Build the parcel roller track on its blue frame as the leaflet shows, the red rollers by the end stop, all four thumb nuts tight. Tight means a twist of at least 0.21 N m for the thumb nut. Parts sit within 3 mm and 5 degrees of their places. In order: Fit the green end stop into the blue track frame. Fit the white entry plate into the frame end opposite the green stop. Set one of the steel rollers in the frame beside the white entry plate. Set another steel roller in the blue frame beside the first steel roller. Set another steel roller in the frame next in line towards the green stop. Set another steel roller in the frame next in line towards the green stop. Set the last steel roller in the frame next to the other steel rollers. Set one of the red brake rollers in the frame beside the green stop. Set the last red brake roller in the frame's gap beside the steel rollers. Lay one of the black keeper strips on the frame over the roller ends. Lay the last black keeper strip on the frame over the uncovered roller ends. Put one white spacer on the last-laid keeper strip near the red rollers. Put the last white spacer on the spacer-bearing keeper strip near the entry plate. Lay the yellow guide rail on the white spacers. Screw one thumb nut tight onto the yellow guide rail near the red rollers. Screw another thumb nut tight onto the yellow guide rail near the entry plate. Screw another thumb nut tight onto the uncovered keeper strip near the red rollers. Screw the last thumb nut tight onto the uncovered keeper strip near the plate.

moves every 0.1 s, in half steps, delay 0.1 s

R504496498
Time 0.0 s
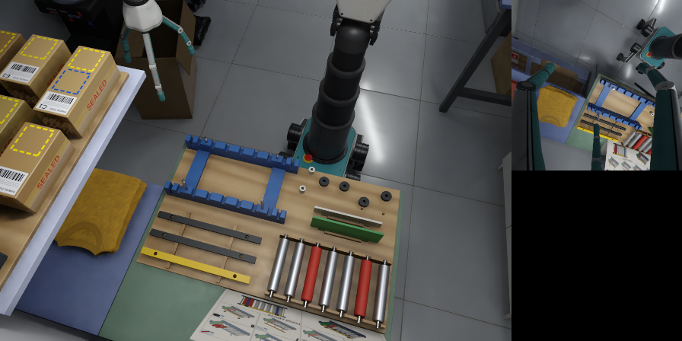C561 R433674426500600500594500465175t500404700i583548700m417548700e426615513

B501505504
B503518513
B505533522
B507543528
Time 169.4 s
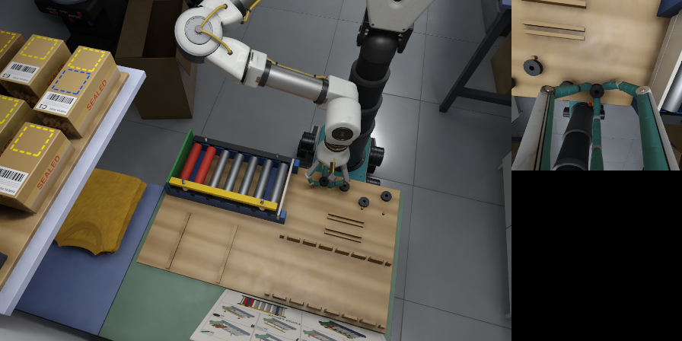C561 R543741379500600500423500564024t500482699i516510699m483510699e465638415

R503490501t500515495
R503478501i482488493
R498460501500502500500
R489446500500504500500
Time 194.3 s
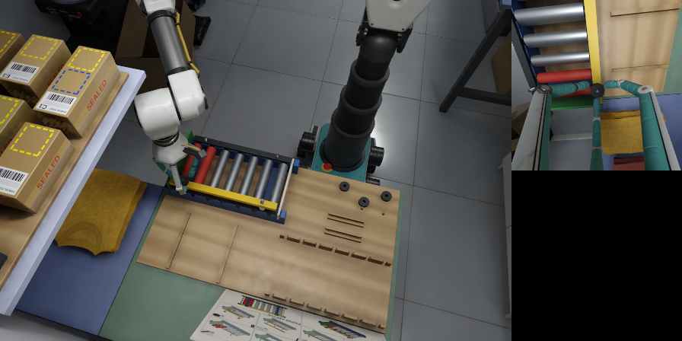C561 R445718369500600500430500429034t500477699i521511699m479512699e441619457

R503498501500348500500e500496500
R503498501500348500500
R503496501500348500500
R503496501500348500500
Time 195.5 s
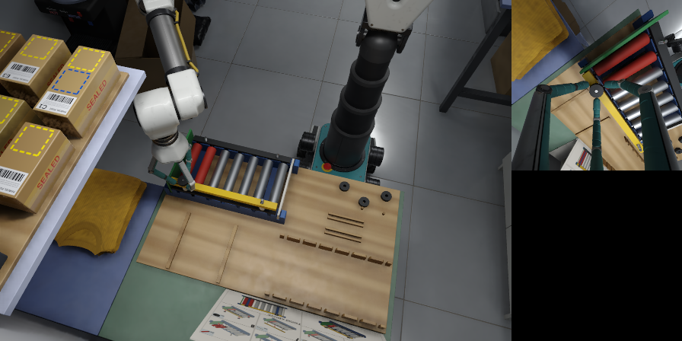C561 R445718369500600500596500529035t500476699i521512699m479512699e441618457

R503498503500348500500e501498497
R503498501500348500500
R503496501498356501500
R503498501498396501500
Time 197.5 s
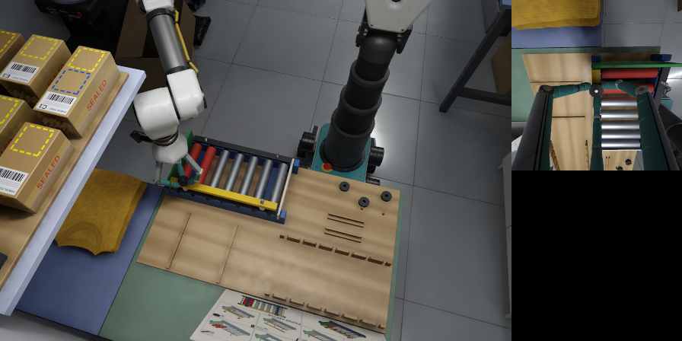C561 R445718369501600499580500561024t500481699i516508699m485509699e441617457

R503496501500652500500t500514496i481492493m517489493
R503496503500652500500t500514495i480491492m518488492
R503496503500652500500i480492493
R503496503500652500500t500513496e500502500
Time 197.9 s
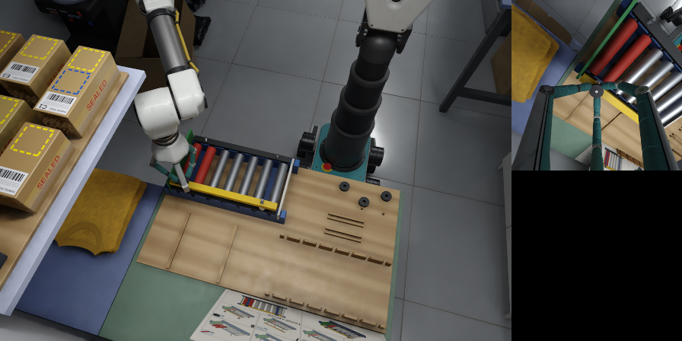C561 R445718369500600499597500478023t500482698i516508699m485509699e441618458

R503496501500652500500
R503496501500652500500
R503496501500652500500
R503496501500652500500e501500497
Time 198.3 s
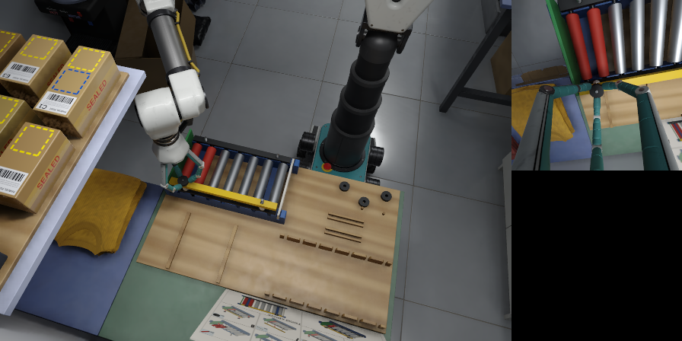C561 R445718369500600499545500411023t500482698i515509699m484510699e441619458

R503496501500652500500
R503496501500654500500
R501496502500654500500
R502496504500652500500e500502500
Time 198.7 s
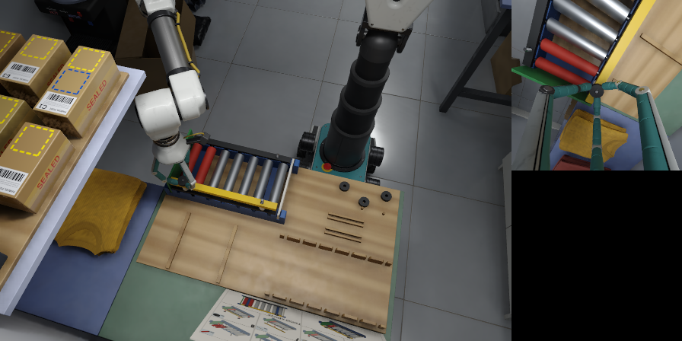C561 R445718369499600500460500408023t500482698i515509699m485510699e441619457

R502496504500652500500
R502496504500652500500i479492492m518487492
R502496504500652500500
R502496504500652500500e500502500
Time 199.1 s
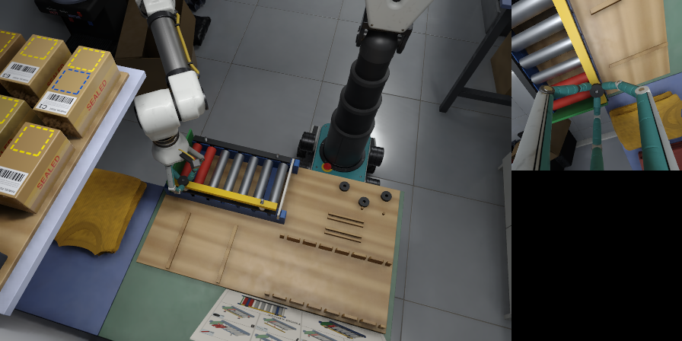C561 R445718369500600500404500472023t500482698i516509699m485510698e441620457

R502496504500652500500
R503496503500652500500i478493492
R503496503500644500500
R503496503500604500500e500500500
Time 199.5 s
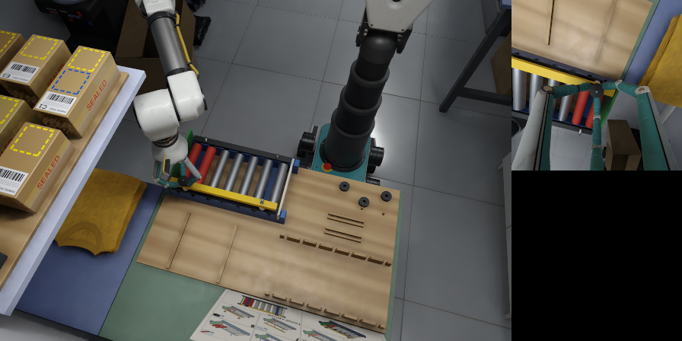C561 R445718368500600500417500556023t500482698i516509699m485509698e441620457

R503496503500558500500
hold
hold
hold
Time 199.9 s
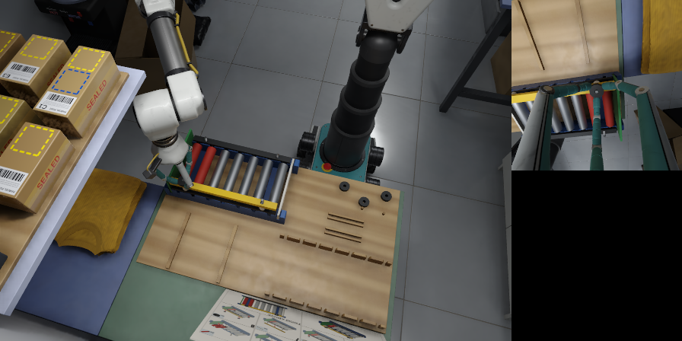C561 R445718368500600500442500581023t500482698i515509699m485509698e441620457

hold
Rt500506498i489497497m510494497
R503496503500498500500t500499500i500500501m500500501
Ri501500500m499500500
R503496503500488500500t500499500i501501500m499501500
R503498503500448500500t500499500i501501499m498501499
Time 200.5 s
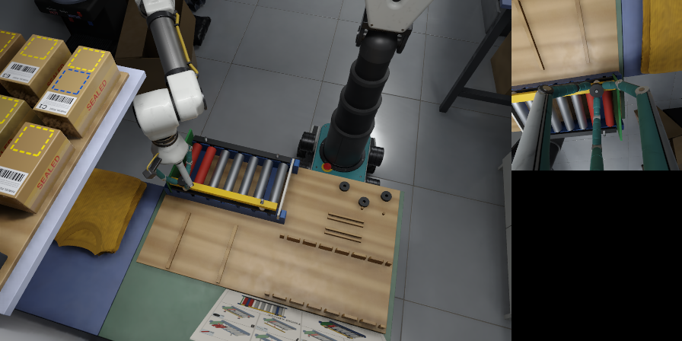C561 R445718369501600500441500581026t500480699i517509699m483510699e441620457

R503498503500402500500t500498500
R503498503500368500500i501501500
R503496501500354500500e500496496
R503496501500350500500t500501500
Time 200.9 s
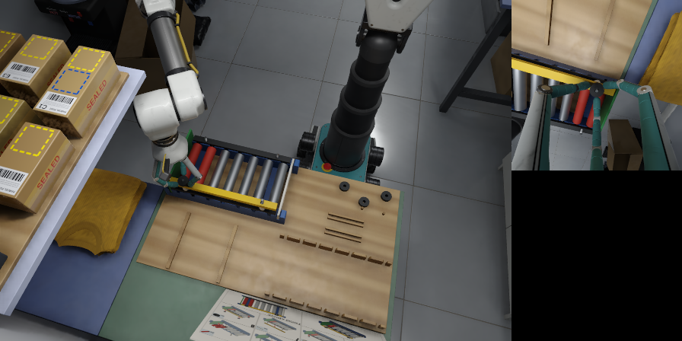C561 R445718369500600501408500539030t500478699i518511699m482511698e441620458

R503496501498350501500
R503498501498348501500i501500500m499501501
R503498503500348500500t500498501m498501501e500496500
R503496501500348500500i502501500
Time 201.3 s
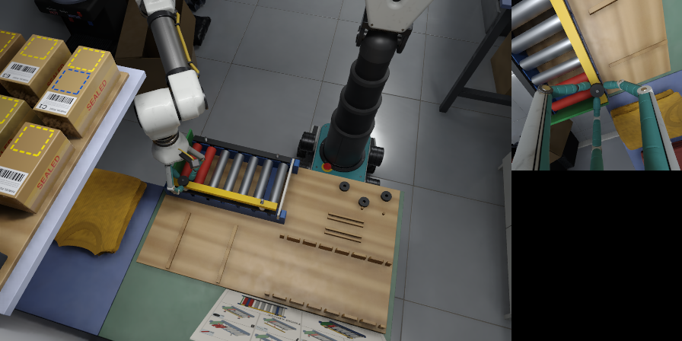C561 R445718369500600500411500454031t500479699i519511699m481511699e441620458

R503496501500348500500
R503498501500348500500t500499500m499500500
R503498501500348500500t500499500e500494500
R503496501500348500500
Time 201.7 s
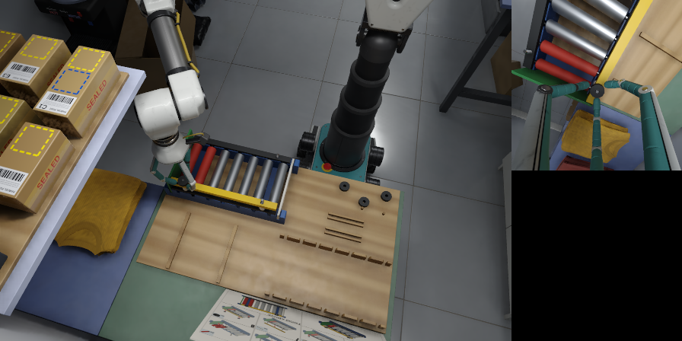C561 R445718369500600500478500402034t500477699i521512699m480512699e441619458

R503496501498348501500
R503496501500348500500
R503498501500348500500e500496500
R503496501500348500500
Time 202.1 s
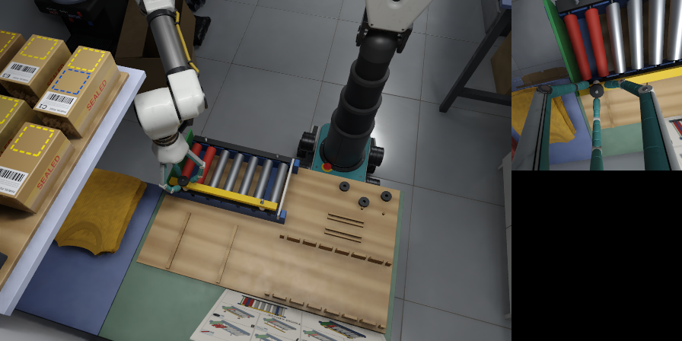C561 R445718369500600500561500421035t500476699i521512699m479512699e441619458

R503496501498348501500
R503496503498348501500
R502498504499348503500e500498496
R503498501501348502500
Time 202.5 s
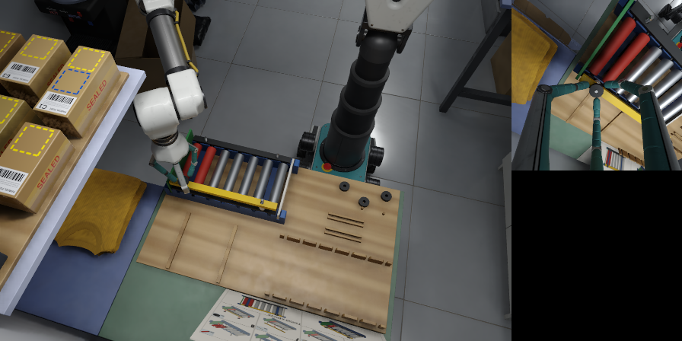C561 R445718369501600499600499497035t500476699i521512699m479512699e441618458

R503498501501348502500
R503496501500348500500
R503496501500348500500e500496496
R503496501500348500500
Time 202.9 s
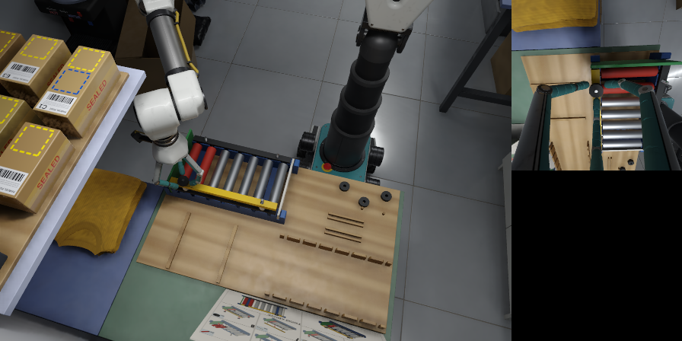C561 R445718369501600500566500575035t500476699i521512699m479512699e441618457

R503496501500356500500
R503498501500396500500
hold
R503498501500478500500
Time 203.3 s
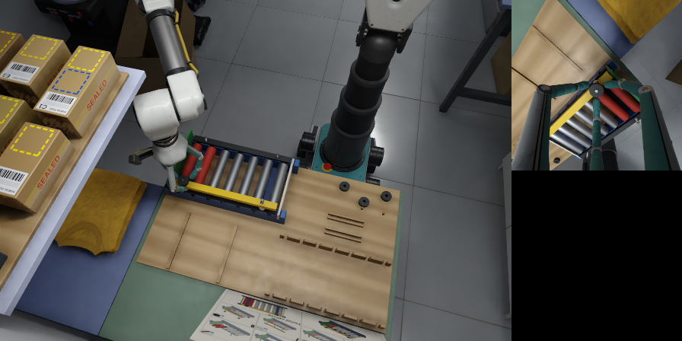C561 R445718369500600501499499600035t500476699i521512699m479512699e441617457

hold
hold
hold
R503496503498502501500t500505500i496498500m504498500
hold
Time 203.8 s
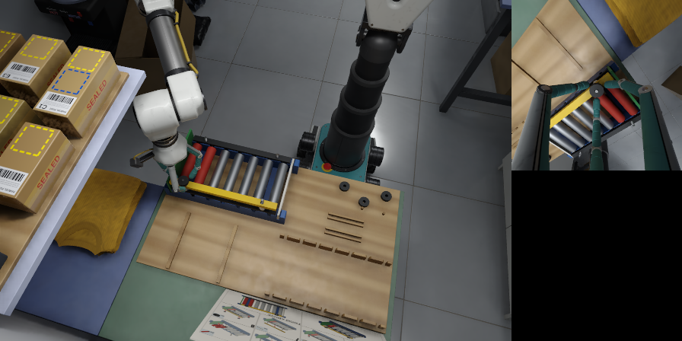C561 R445718369501600501493499600035t500476699i521512699m479512699e441617456

Rt500505500i496498500
R501498502500510500500t500500499i496498500m504498500
R501498502500550500500t500505499i495497499m505497499
R503498501500596500500t500512496i487492495m513492495e500496496
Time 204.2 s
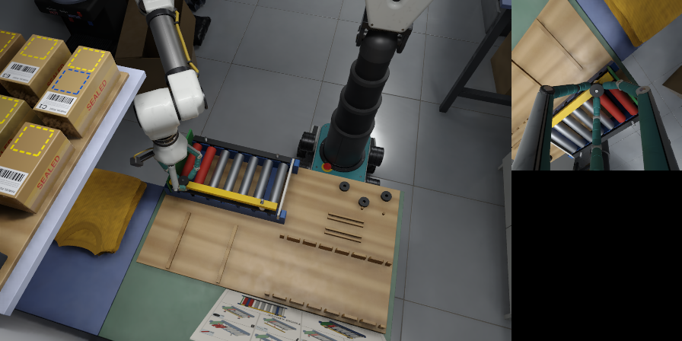C561 R445718369500600500495500600027t500480700i517510699m483510699e441617457

R503498501500630500500t500519494i480489492m520488492
R503496501500644500500t500520493i477488490m522486490
R503496503500650500500
R502496504500650500500t500520493i475487489m523485489
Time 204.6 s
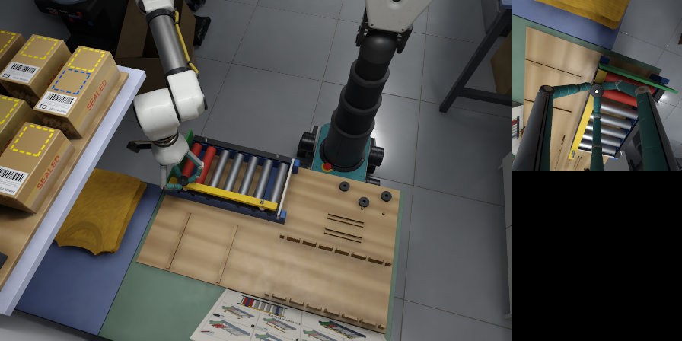C561 R445718368501600500555500584023t500482699i516509699m485509699e441617457

R502496504500650500500t500518494i478487491m522487491e500500500
R503496503500650500500t500521493i475485489m526486489
R503496503500650500500t500523492i472482487m529484487
R503496503500652500500t500526490i469481484m533483484
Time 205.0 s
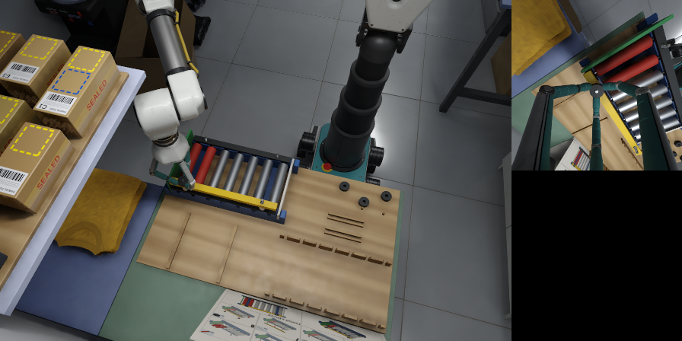C561 R445718369500600499599500513022t500482698i515509699m484508699e441618457

R503496503500652500500
R503496503500650500500e500500500
R503496503500650500500t500525491i469480485
R505496502500650500500
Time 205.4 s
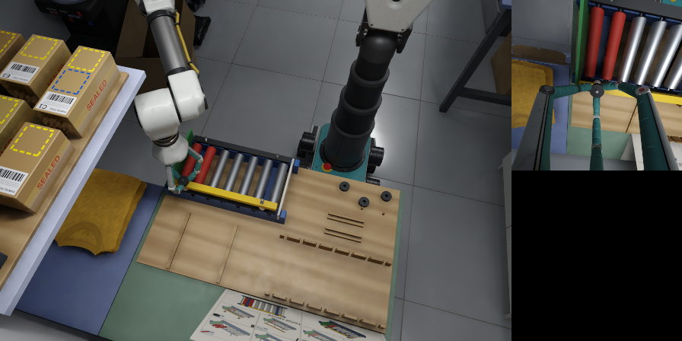C561 R445718369500600499573500432022t500483698i515510699m485508699e441619458

R505496502500650500500
R505496502500650500500
R505496502500650500500e501504497
R504496500500650500500
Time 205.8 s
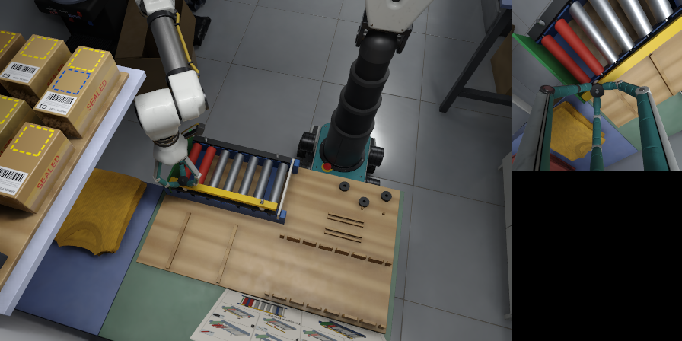C561 R445718369499600500496500400022t500483698i516509699m485509699e441619457

R504496500500650500500
R504496500500652500500e501502497
R503496501500652500500t500524491i466483484m530479485
R503496501500644500500i464488484m528474484
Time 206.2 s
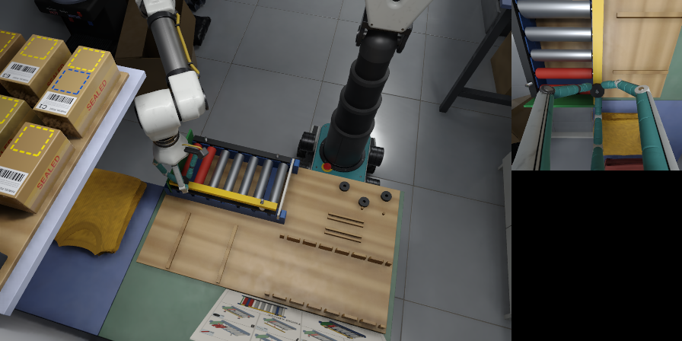C561 R445718369500600501421500438022t500484698i517505699m488513698e441620457

R503496501498602501500t500516495i470499490m514475490
R502496499498556501500t500518494i467501488m514471489
Rt500520493i463500486m517468487
R501496502t500523491i460498484m521466484
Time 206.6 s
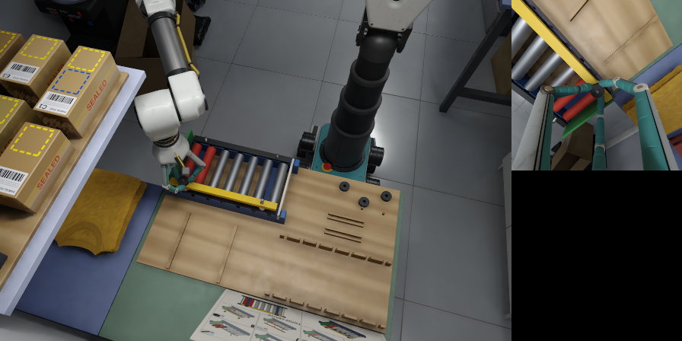C561 R445718369500600500400500498022t500484698i518502698m491515698e441620457

Rm522465484
Ri460499485m521465484
Rt501523492i460500485m521464484
R502496504500506500500t501523492i460501485m521464484
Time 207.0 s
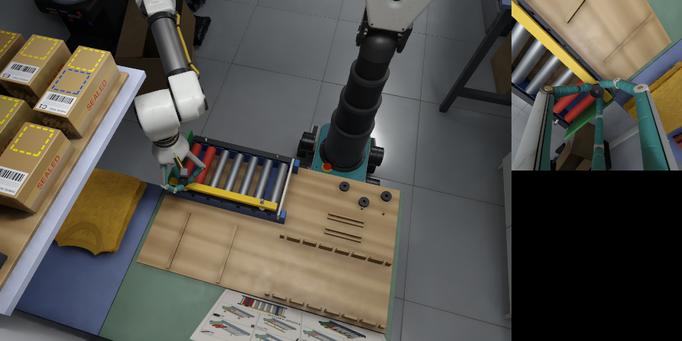C561 R445718369500600500400500500021t500484698i517503698m489514698e441620457

R502496504500534500500
R502496506500564500500e499496498
R502496506502588499500t501523492i461499485m524465483
R502496506502594499500
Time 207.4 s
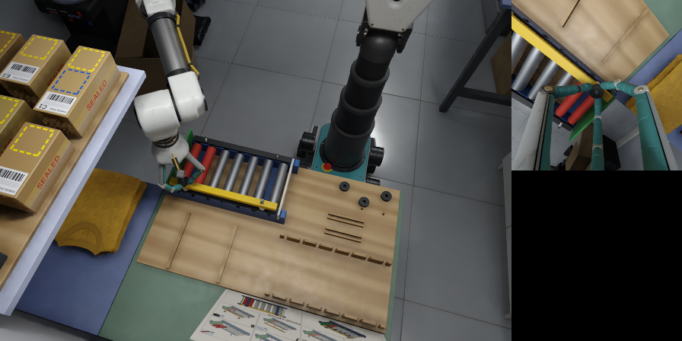C561 R445718368500600500401500515021t500484698i515505698m485512699e441620457

R502496506500570500500t501523492i461501485m524464483
R503496507501540502500
Rt501523492i460503485m523463482
hold
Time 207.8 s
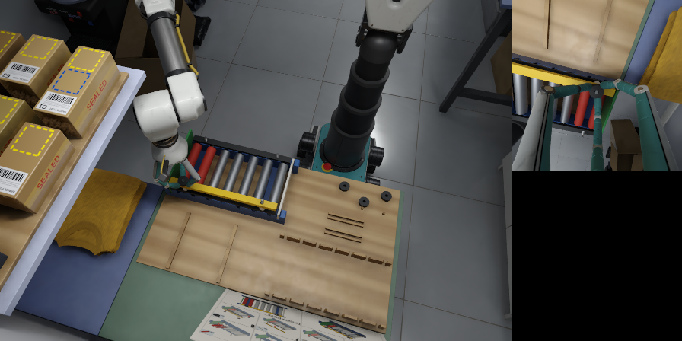C561 R445718368500600500415500553021t500483698i516505698m486512699e441620457

hold
R504496505500504500500
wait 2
Rt500512497i480498494m515484493
Rt500499500i500500501m501500500
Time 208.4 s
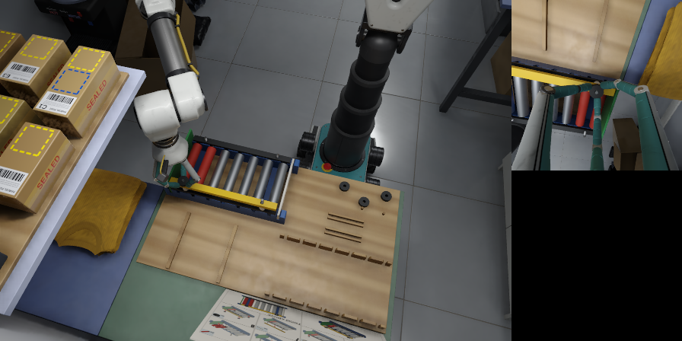C561 R445718368500600500416500554021t500483698i515505698m485511699e441620457

R502496506500504500500i501501500m499500500
R502494506t500499500i500502500m498500500
R503484503t500499500i500503499m497500500
R503472503t500498500m497501500
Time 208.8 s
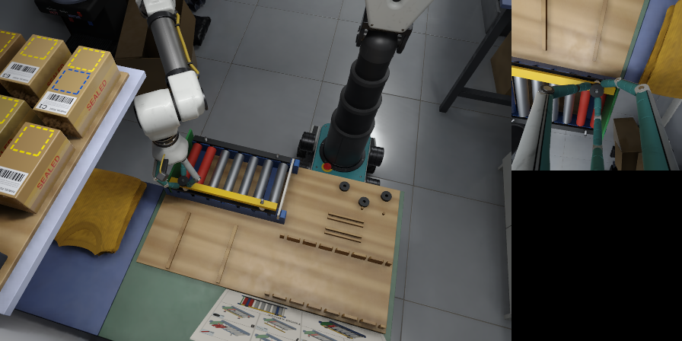C561 R445718369500600500417500556027t500481699i519505699m484512699e441620457

R510466502500494500500t500494500i503506500m495502500
R520468502500484500500t500494500i504507500m495501500
R543480504500464500500t500496501i504505501
R564490504500440500500
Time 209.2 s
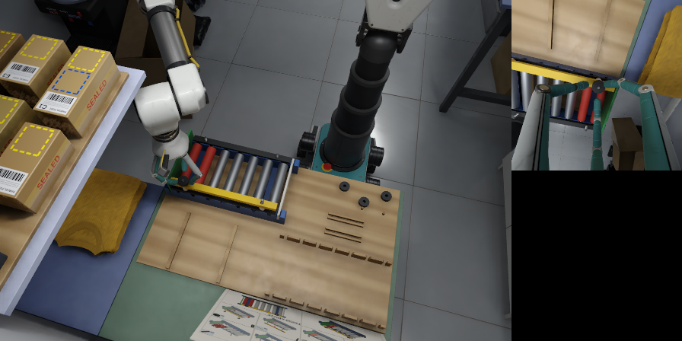C561 R447713369500600500414500551038t500475699i522512699m479514699e441619458

R591498506500414500500e502496488
R611502506500396500500
R622508508500384500500t500499500
R628512510500378500500
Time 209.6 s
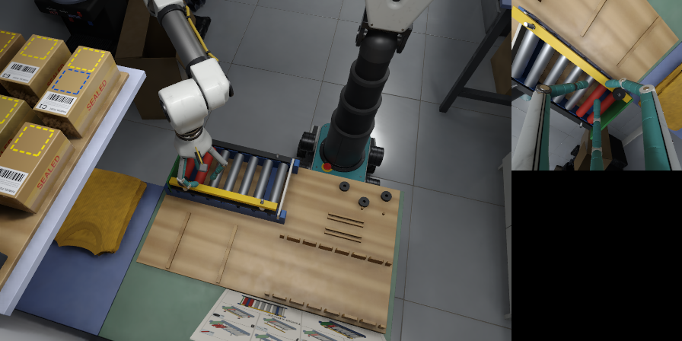C561 R461713370500600500400500505039t500474700i523513699m478513699e441618457

R629516509500376500500
R629518509502376499500e511514459
R629520509502376499500e514512451
R629520509500376500500e516508446
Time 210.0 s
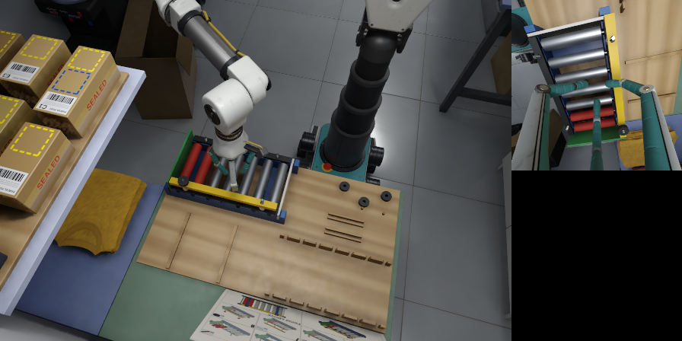C561 R482716371499600500422500438040t500473700i523513699m478513699e443621451

R629520509500376500500
R629520509500376500500
R629522509500376500500
R629522509500376500500
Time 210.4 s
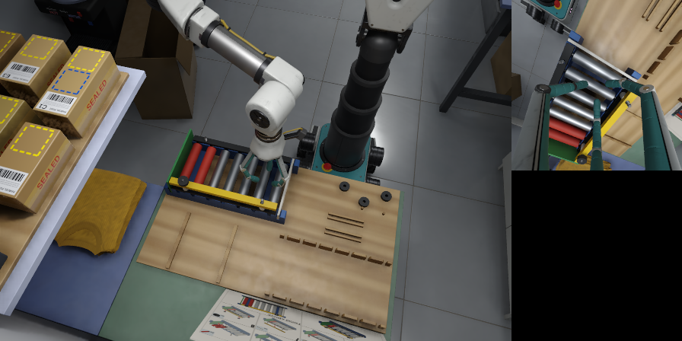C561 R503720372499600500482500402040t500473700i523513699m478513699e446623441

R629522509500376500500e540514423
R629522509502376499500e546512418
R629522507502376499500e555508412
R627526508502376499500e560512415
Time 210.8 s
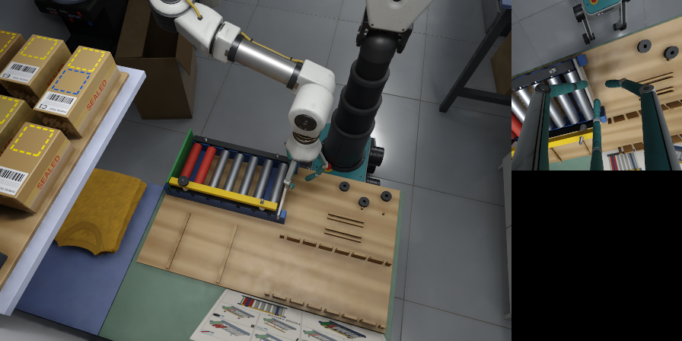C561 R525724374499600500552500415040t500473700i523513699m478513699e453626427

R627528508499376498500e568510413
R625528509499378498500
R614528509499388498500
R600528506500404500500
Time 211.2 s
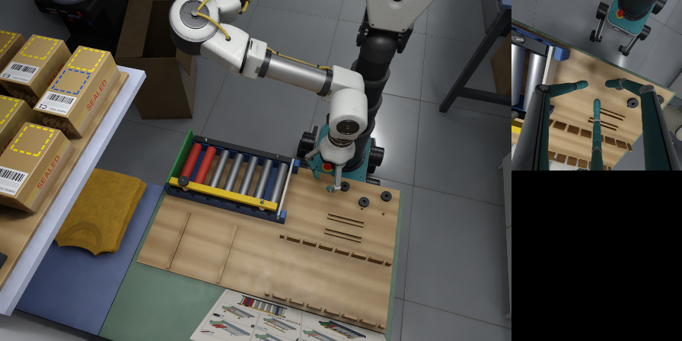C561 R546729375500600500595500469040t500473700i523513699m478513699e465628411

R574528506500430500500
R550528505500452500500
R528520504
hold
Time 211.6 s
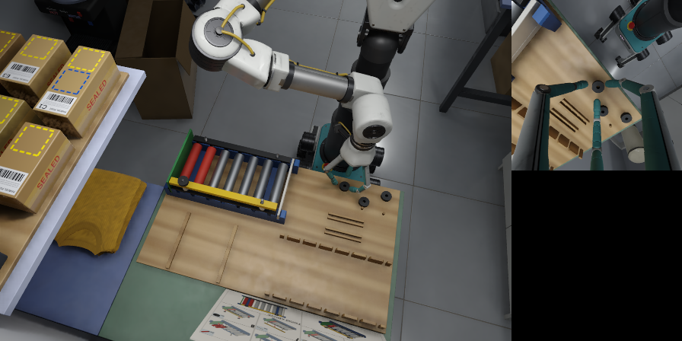C561 R558734376500600500600500509040t500473700i523513699m478513699e475630402

hold
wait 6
R500500500
hold
hold
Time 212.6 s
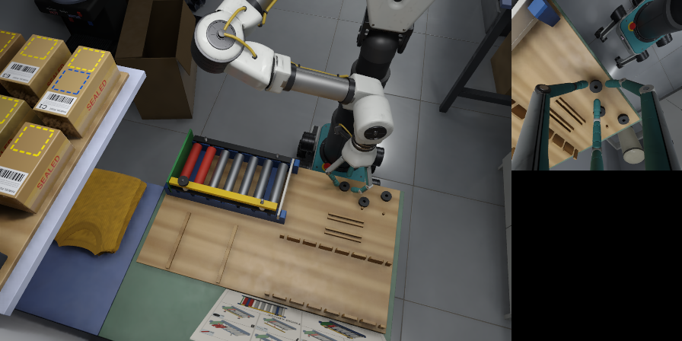C561 R558735376500600500599500512040t500473700i523513699m478513699e476631401

R501498502
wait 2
R501512502500498500500
R501524502
R502532504
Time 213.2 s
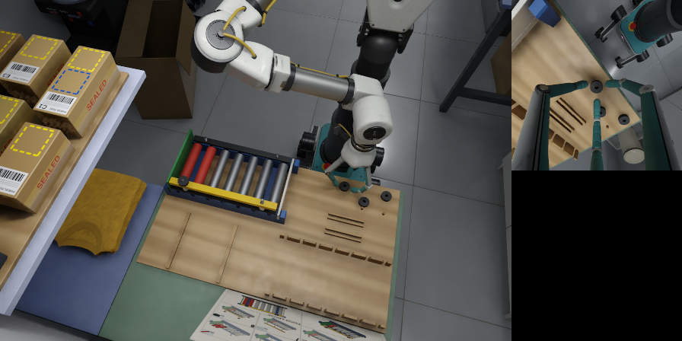C561 R558736376500600500599500512040t500473700i523513699m478513699e476631402

R502528504
R503518501
hold
hold
